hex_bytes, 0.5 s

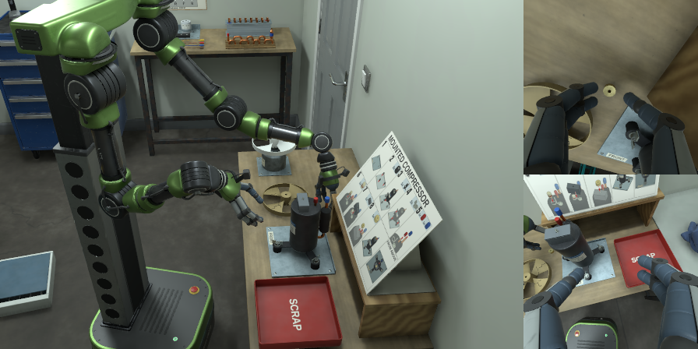R -6 916 1089, 71 71 -7, -9 0 -100, 75, tips 0 -47 145, 12 46 147, -12 46 147. L 247 1133 1389, -1 100 3, 39 3 -92, 36, tips 0 27 145, 12 -26 146, -12 -26 147. Base. Camera 2017, 0 59 81, 100 -1 0

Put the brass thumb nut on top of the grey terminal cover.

80080080080080080065C80080080080080080080080080080780C80880E7F77EFB6E800800800800800800800800800800800800
